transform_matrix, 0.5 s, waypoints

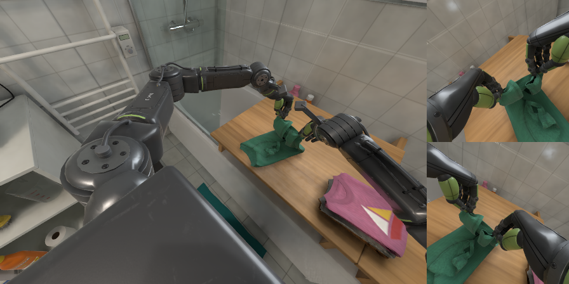R 567 81 901, 12 26 -96, 99 -1 12, 0, tips 12 50 120, 21 54 125, 3 56 126, -12 49 121, -27 51 109. L 605 189 901, 1 -24 -97, -91 39 -10, 0, tips 16 -50 120, 21 -56 126, 4 -52 124, -13 -50 122, -27 -52 110. Base. Head 45 52. Camera 70 58 1328, 44 43 -79, 71 -71 0
right matrix: -0.017 0.993 0.115 0.567 0.965 -0.014 0.264 0.081 0.263 0.116 -0.958 0.901; gripper: 0.000; thumb: 0.012 0.050 0.120; index: 0.021 0.054 0.125; middle: 0.003 0.056 0.126; ring: -0.012 0.049 0.121; little: -0.027 0.051 0.109
left matrix: -0.405 -0.914 0.007 0.605 -0.887 0.391 -0.245 0.189 0.221 -0.105 -0.970 0.901; gripper: 0.000; thumb: 0.016 -0.050 0.120; index: 0.021 -0.056 0.126; middle: 0.004 -0.052 0.124; ring: -0.013 -0.050 0.122; little: -0.027 -0.052 0.110
base: 0.000 0.000 0.000
head: 0.787 0.908

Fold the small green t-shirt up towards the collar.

right matrix: -0.016 0.994 0.110 0.570 0.964 -0.013 0.266 0.081 0.266 0.111 -0.958 0.899; thumb: 0.017 0.056 0.117; index: 0.020 0.045 0.122; middle: 0.004 0.050 0.122; ring: -0.012 0.049 0.122
left matrix: -0.404 -0.915 0.002 0.608 -0.887 0.392 -0.243 0.189 0.221 -0.100 -0.970 0.900; thumb: 0.016 -0.056 0.118; index: 0.020 -0.046 0.122; middle: 0.005 -0.050 0.123
base: 0.002 -0.001 0.000
